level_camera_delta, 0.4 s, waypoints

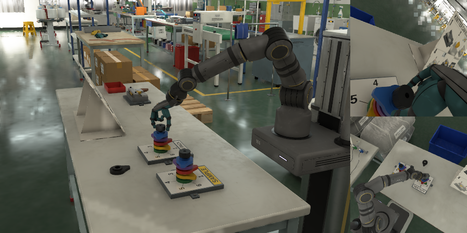R -52 473 1257, 2 100 -1, -85 2 53, 29, tips 13 10 104, 13 68 105, 6 36 61. Base. Camera 585, 0 32 95, 100 0 0

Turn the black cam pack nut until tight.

R499498499499407502501t500500500i500500500m500500501 B500500500
